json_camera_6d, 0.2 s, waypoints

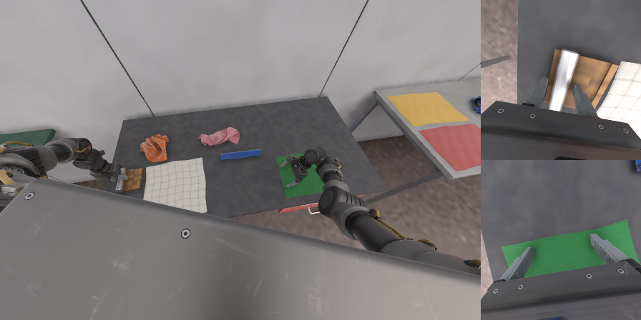R 251 84 882, -42 50 76, -14 -86 49, 110. L -638 98 847, 0 50 87, 98 -15 9, 49. Base. Head 12 60. Camera 1622, 0 -50 -87
{"right": {"position": [0.251, 0.084, 0.882], "rotation": [-0.897, -0.100, -0.430, -0.141, -0.858, 0.494], "gripper": 0.110}, "left": {"position": [-0.638, 0.098, 0.847], "rotation": [-0.176, -0.853, 0.491, 0.984, -0.150, 0.092], "gripper": 0.049}, "base": [0.000, 0.000, 0.000], "head": [0.210, 1.048]}

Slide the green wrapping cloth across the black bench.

{"right": {"position": [0.252, 0.085, 0.884], "rotation": [-0.897, -0.101, -0.430, -0.140, -0.858, 0.494], "gripper": 0.110}, "left": {"position": [-0.638, 0.101, 0.851], "rotation": [-0.177, -0.853, 0.491, 0.984, -0.150, 0.094], "gripper": 0.049}, "base": [0.000, 0.000, 0.000], "head": [0.210, 1.048]}
